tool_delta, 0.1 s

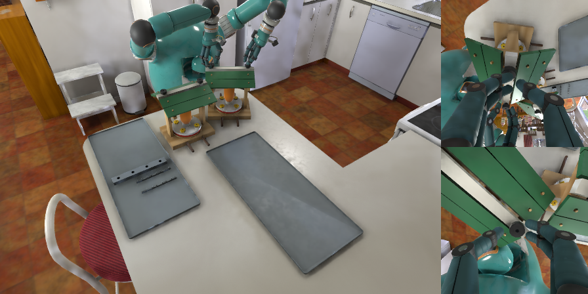R -40 607 1195, 0 100 -1, -68 0 -73, 36, tips 0 -27 145, 12 26 146, -12 26 146. L 124 592 1183, -42 91 -3, 8 0 -100, 4, tips 0 11 146, 12 -11 147, -12 -10 146. Base. Camera 874, 0 69 72, 100 0 0

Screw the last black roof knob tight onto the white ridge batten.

R499501501500500444501t500500500i500500500m500500500 L502500502500500500502t500500499i500496501m500500500 B500500500
